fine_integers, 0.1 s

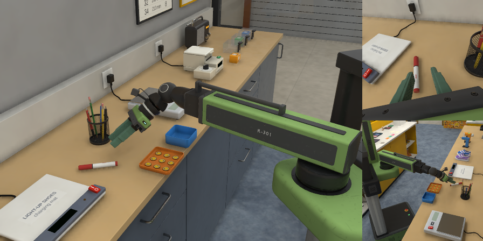R 537 -499 84, 80 -3 -60, -8 -100 -5, 40. Camera 748 723 785, -32 -83 -46, -93 36 0
53725,-49915,8404,-28027,1396,-13952,4000

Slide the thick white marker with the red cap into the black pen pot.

55056,-46733,7213,-28947,2089,-13431,4001
